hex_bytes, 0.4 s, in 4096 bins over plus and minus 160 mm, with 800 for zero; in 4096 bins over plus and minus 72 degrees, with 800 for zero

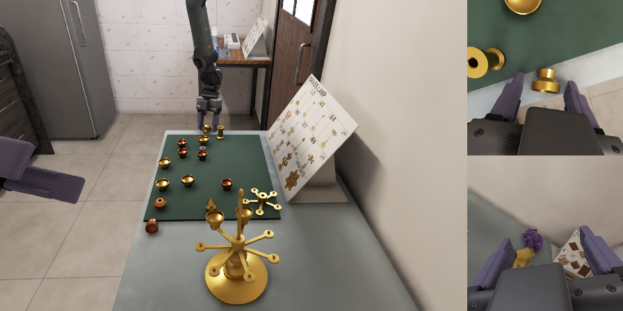R -167 167 212, 98 17 -10, 7 -79 -61, 94. L -91 571 1078, -7 96 -26, -90 5 43, 58. Base. Camera 597, 2 55 84, 100 -3 0

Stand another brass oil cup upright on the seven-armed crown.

8008008008008008000007FF804810800800800CE1800800800
